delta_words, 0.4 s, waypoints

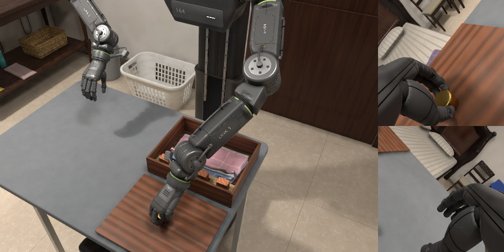R -321 696 961, -6 99 -16, -32 -17 -93, 53, tips 12 6 105, 18 72 105, 3 72 105, -11 72 102, -24 74 92. L -75 811 538, 0 100 0, 70 0 72, 19, tips 13 -24 104, 20 -56 105, 5 -56 105, -8 -34 51, -17 -33 46. Base. Camera 848, 0 66 75, 100 0 0

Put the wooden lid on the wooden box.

R right 0 close 1t500500500i500500500m500500500r500500500l500500500 L up 7 tipaway 0 close 15t502474489i498515495m500515494r500500498l500500498
